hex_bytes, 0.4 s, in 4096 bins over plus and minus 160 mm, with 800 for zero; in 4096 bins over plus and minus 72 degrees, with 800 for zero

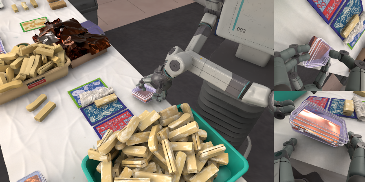R 72 822 775, -58 49 -65, -77 -6 63, 118, tips 0 -64 148, 12 71 146, -12 70 147. L 57 761 708, -48 87 12, -82 -49 29, 40, tips 0 29 130, 12 -28 131, -12 -28 131. Camera 1641, 0 72 69, 100 -1 0

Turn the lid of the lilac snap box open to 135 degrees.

82D7CB7EE8008008000008007AC7DD8008367F88008427F47FC7E3815800800800B12800800800800800800800800800
